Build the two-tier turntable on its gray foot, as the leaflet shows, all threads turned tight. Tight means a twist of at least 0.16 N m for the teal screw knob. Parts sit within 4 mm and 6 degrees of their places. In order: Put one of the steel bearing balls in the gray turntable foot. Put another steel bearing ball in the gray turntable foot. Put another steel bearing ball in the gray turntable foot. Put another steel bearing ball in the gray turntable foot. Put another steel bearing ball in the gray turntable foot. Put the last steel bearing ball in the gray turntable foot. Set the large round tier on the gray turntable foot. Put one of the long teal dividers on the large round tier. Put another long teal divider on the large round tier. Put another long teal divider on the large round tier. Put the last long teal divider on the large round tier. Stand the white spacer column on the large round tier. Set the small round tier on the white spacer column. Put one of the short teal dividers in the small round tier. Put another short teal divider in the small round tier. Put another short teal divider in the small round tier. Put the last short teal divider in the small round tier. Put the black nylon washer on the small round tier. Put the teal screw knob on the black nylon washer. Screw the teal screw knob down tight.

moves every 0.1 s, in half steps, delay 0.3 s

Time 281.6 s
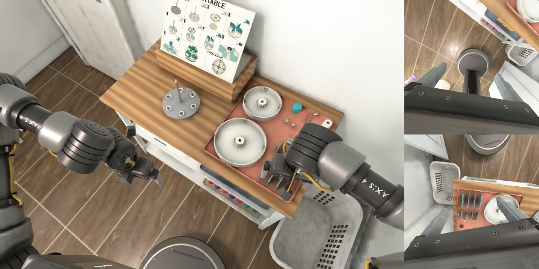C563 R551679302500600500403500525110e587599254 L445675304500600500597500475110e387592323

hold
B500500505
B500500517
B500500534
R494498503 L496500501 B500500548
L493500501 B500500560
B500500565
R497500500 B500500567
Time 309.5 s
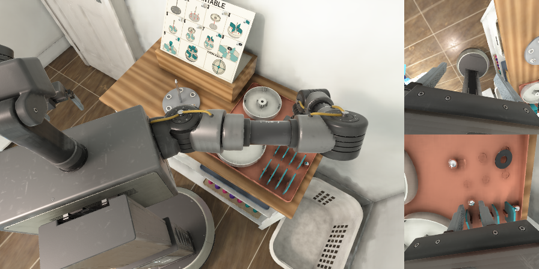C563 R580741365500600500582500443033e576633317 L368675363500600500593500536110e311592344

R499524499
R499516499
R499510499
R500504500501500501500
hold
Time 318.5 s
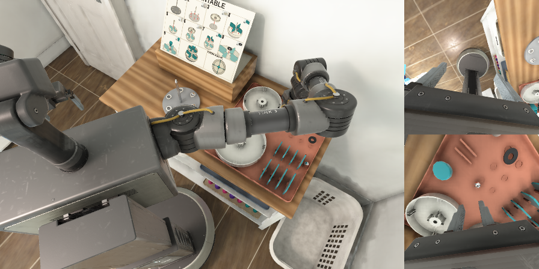C563 R583733388500600500533500406033e576637335 L368675363500600500593500537110e311592344

R504520499
R497512500e501512499
R497506500e500512497
R500502500e500502500
hold
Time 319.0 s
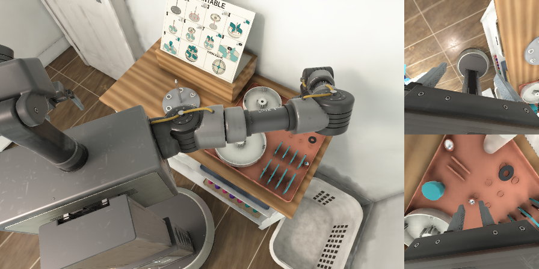C563 R590740386500600500533500406033e576638336 L368675363500600500593500537110e311592344

hold
hold
R499514499500498500500
R499528499
R500530500
R500526500
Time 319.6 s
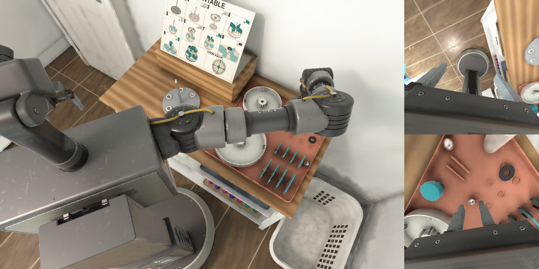C563 R590741386500600500533500406033e576639336 L368675363500600500593500537110e311592344

R499520499
R499512499
hold
hold
hold
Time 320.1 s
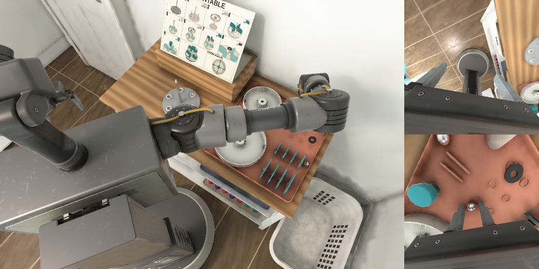C563 R589748386500600500534500406033e576641339 L368675363500600500593500536110e311592344

R500500500501500501468
hold
R500500500500500500500
hold
hold
hold
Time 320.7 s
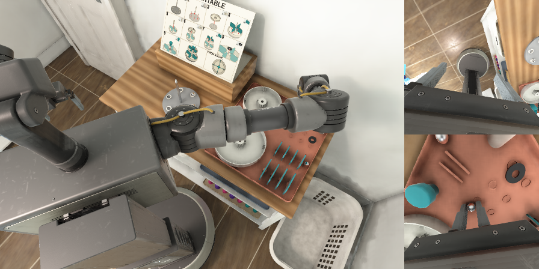C563 R589748386500600500534501406017e576641339 L368675363500600500593500537110e311592344

R500488500
R499470499
R486458502500496500500
R463452510500490500500
R436456515500486500500e499494490
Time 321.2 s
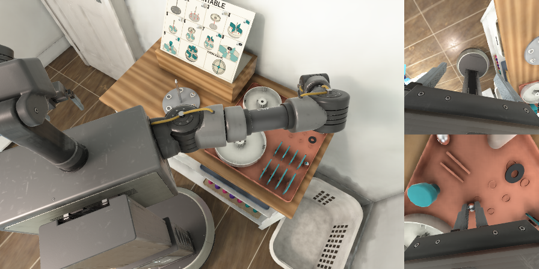C563 R590747386500600500534500406016e576640339 L368675363500600500593500536110e311592344

R414462522499480501500
R401468525499476501500
R397474526500476500500
R395478528500476500500e497510535
R395480531499474501500e492506553
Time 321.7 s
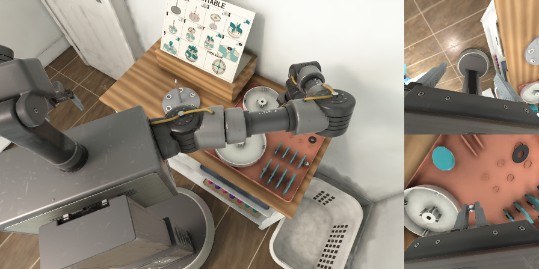C563 R574735390500600500546500411016e576638335 L368675363500600500593500537110e311592344

R397482532499474501500e489500565
R394488532499474501500
R395490533499474501500
R396492538500474500500
R398496539500474500500
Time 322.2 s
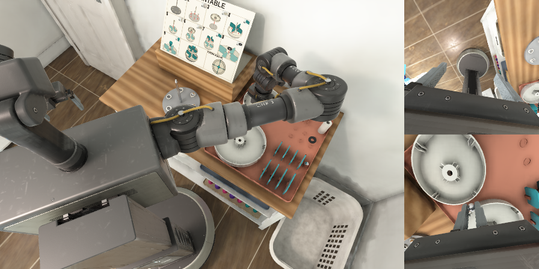C563 R545730397500600500566500424016e574638347 L368675363500600500593500537110e311592344

R398498542500474500500
R399498546500472500500
R400498548500472503500
R401500552500472503500e432502595
R404500555500470500500e422484596
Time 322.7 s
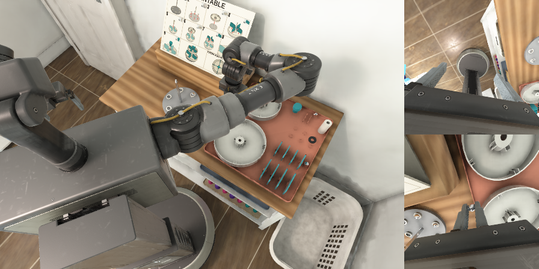C563 R517728408500600500582500443016e565643372 L368675363500600500593500536110e311592344

R407496558501470499500e417474590
R407496561500470500500e411464581
R409498564501468501500e403454572
R413498565501466501500e402462562
R418498559501464501500
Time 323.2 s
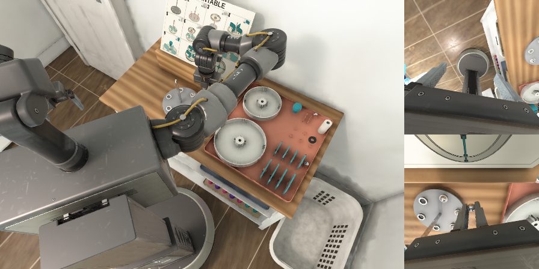C563 R488728425500600499596500471016e540640402 L368675363500600500593500537110e311592344

R422500545501462501500
R428506531501464499500
R435514518501466499500
R449524509501472501500
R463536501501478501500
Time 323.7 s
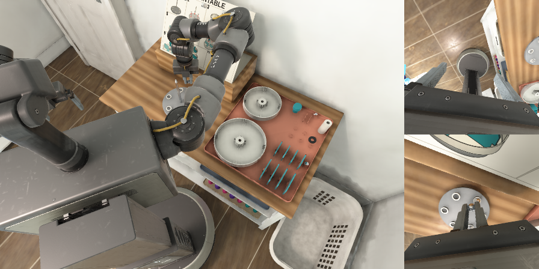C563 R466728438500600500600500505016e516635415 L368675363500600500593500536110e311592344

R480536499500488500500
R493528498500496500500
R499518499
R500510500
R500504500
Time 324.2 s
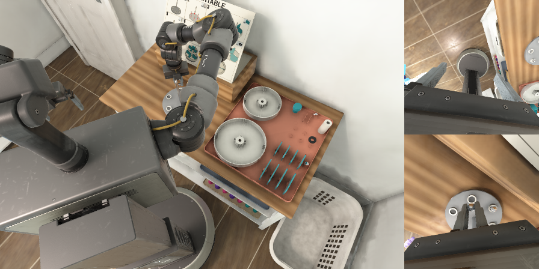C563 R457736439500600500598500521016e507639418 L368675363500600500593500536110e311592344

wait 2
R500500500
hold
R500508500
R501522499
R501530499
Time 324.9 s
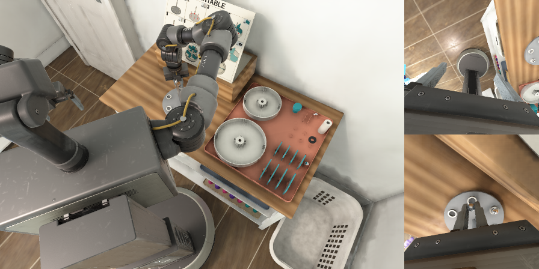C563 R457738439500600500598500521016e506640418 L368675363500600500593500536110e311592344

R501528499
R501518499
R500510500
R500506500
hold
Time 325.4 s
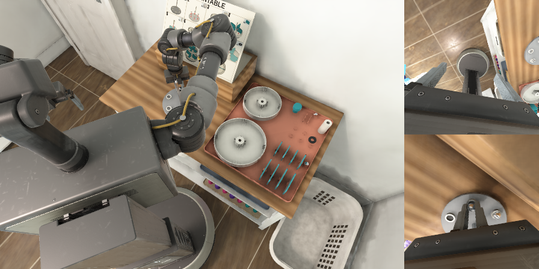C563 R457744439500600500598500521016e506644418 L368675363500600500593500537110e311592344

hold
R500502500499500501517
hold
R500502500500500500500
hold
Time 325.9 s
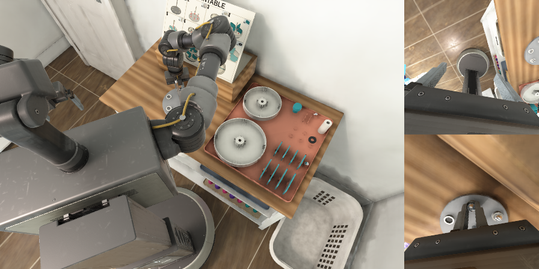C563 R457745439500600500598500521016e505645418 L368675363500600500593500537110e311592344

R503496500
R504478499
R511458501500498500500
R537442502500496500500
R562436500500492500500
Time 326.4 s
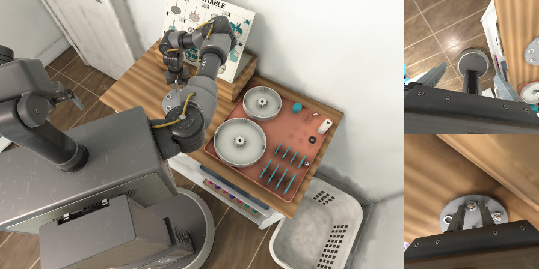C563 R458743439500600500598500521033e506644418 L368675363500600500593500536110e311592344

R584448488500488500500
R596462475500488500500
R600476458500488500500
R595490443499486499500
R588500433499486499500
